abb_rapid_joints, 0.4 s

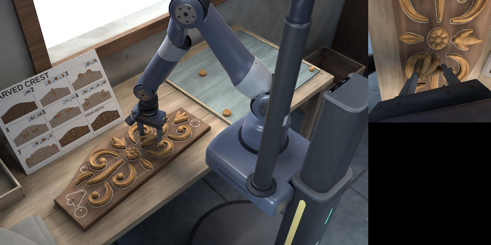R joints -34 48 103 0 30 -80, 384 217 82, 0 0 -100, 91 40 0, 61. Torso joints 572. Base. Camera -435 801 1136, 53 -48 -70, -67 -74 0
MoveAbsJ [-33.9,47.9,102.6,-0.4,29.6,-79.6], vmax, fine, tool0;
g_MoveTo 61.0;
Set_torso [571.7];
Set_base [0.0,0.0,0.0];

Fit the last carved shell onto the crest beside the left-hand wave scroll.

MoveAbsJ [-46.2,53.7,87.2,0.1,39.1,-84.3], vmax, fine, tool0;
g_MoveTo 51.1;
Set_base [0.1,-0.2,0.0];
